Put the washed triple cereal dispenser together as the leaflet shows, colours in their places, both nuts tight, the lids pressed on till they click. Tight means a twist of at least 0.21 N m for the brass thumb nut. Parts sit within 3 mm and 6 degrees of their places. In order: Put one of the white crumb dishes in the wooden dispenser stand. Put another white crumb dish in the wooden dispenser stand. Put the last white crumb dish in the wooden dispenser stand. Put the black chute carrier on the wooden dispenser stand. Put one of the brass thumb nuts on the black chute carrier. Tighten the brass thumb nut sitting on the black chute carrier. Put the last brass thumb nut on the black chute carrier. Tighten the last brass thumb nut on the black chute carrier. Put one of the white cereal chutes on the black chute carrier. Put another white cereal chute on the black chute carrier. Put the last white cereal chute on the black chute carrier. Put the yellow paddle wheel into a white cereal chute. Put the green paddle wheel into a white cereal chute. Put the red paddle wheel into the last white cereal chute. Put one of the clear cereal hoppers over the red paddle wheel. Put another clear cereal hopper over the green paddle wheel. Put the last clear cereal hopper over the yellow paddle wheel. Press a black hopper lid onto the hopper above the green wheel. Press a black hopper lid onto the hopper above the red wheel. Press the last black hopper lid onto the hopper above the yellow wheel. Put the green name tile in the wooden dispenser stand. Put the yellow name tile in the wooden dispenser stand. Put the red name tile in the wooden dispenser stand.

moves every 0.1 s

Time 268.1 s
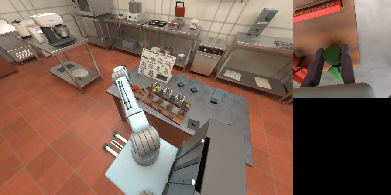C549 R439688449499600499415500552030e457600378

hold
hold
hold
R500488500
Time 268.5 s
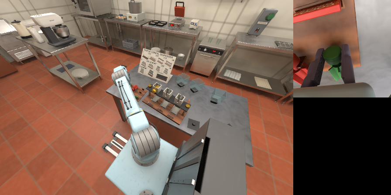C549 R439688449499600499415500552030e457600378

R501477499
R507472495
R514473490
R523470484500501500500
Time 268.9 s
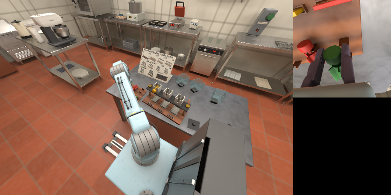C549 R443676446499600500415499552030e458589376

R530469478499502500500
R535470475499502500500
R538472473500502499500
R538473473500502499500
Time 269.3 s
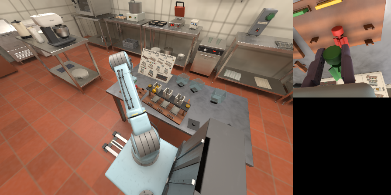C549 R459663435499600500416500555030e465568369

R538473473499502500500
R538474473499502500500
R538474473500502499500
R538473473500502499500
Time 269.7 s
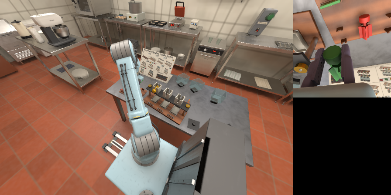C549 R475652423500600500418500557030e473552360

R538473473
R538473474500502500500
R538473473
R539476472499502499500
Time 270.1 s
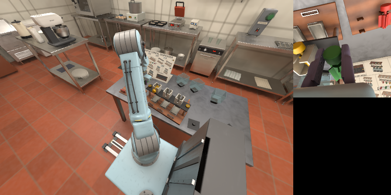C549 R492640412500600500419500559030e482539350

R540479472499502499500
R541486471500502500500
R543492469500502500500
R544497469499502499500
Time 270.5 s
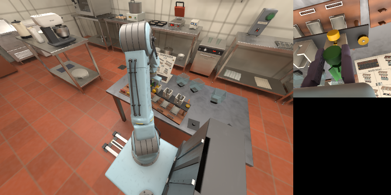C549 R510635399500600500421500562030e491531340

R543500470500502499500
R542504471500502500500
R540507472500502500500
R531508477500502499500
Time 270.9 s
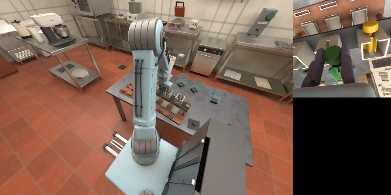C549 R528637387500600500423500564030e499528336

R521506484
R511503492
hold
hold
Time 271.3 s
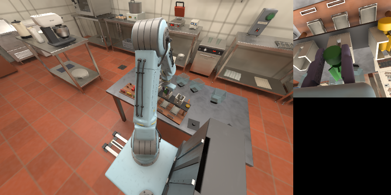C549 R532638384501600500423501564030e502528335

hold
R500504501
R500508501500499500500
R500510501e506504505
